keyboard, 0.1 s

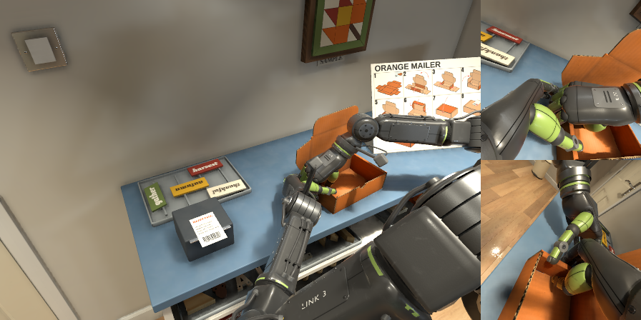R 195 598 661, -7 99 7, -92 -3 -40, 6, tips 15 33 124, 21 53 125, 4 55 125, -13 59 121, -27 64 109. L 181 565 664, 69 47 55, 67 -12 -73, 96, tips 22 13 123, 21 -106 124, 4 -106 125, -13 -107 122, -28 -104 102. Base. Camera 620, -2 58 82, 100 4 0

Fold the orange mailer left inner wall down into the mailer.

R> x6 L> x8
